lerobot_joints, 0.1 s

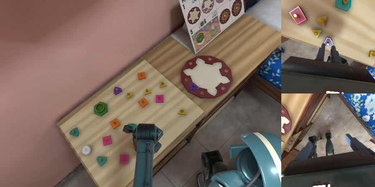R joints 105 52 -88 121 -75 97 -110, 371 -189 1053, 0 0 -100, 0 -100 0, 110. L joints 85 125 -102 132 81 -75 54, 182 475 890, 1 0 -100, 72 -69 1, 20. Torso joints 389. Base. Camera 37 441 1668, 45 7 -89, -8 -99 -11
{"right_j1.pos": 105.0, "right_j2.pos": 52.1, "right_j3.pos": -88.1, "right_j4.pos": 120.5, "right_j5.pos": -74.9, "right_j6.pos": 97.0, "right_j7.pos": -110.4, "right_grip.pos": 100, "left_j1.pos": 84.8, "left_j2.pos": 124.7, "left_j3.pos": -102.1, "left_j4.pos": 131.7, "left_j5.pos": 81.1, "left_j6.pos": -75.4, "left_j7.pos": 54.0, "left_grip.pos": 18, "t1.pos": 389.5, "forward.pos": 0.0, "left.pos": 0.0, "turn_left.pos": 0.0}

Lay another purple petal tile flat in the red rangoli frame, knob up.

{"right_j1.pos": 105.0, "right_j2.pos": 52.1, "right_j3.pos": -88.1, "right_j4.pos": 120.5, "right_j5.pos": -74.9, "right_j6.pos": 97.0, "right_j7.pos": -110.4, "right_grip.pos": 100, "left_j1.pos": 84.7, "left_j2.pos": 124.5, "left_j3.pos": -102.4, "left_j4.pos": 131.6, "left_j5.pos": 81.0, "left_j6.pos": -75.1, "left_j7.pos": 54.1, "left_grip.pos": 18, "t1.pos": 389.5, "forward.pos": -0.1, "left.pos": 0.0, "turn_left.pos": 0.0}
